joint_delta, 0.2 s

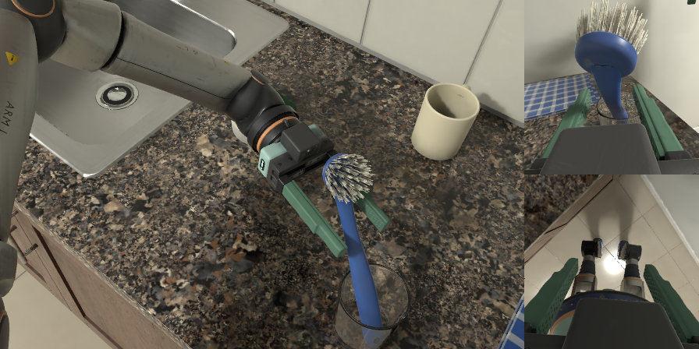R joints 122 9 -87 90 -58 97 -96, 347 18 243, 0 0 -100, 0 -100 0, 80. L joints -14 105 -26 88 27 74 53, 409 379 140, 46 -88 -9, -89 -46 2, 51. Torso joints 353. Camera 252 81 634, 10 61 -78, 99 -12 3

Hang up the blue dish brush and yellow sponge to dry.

L500500500500500500500504
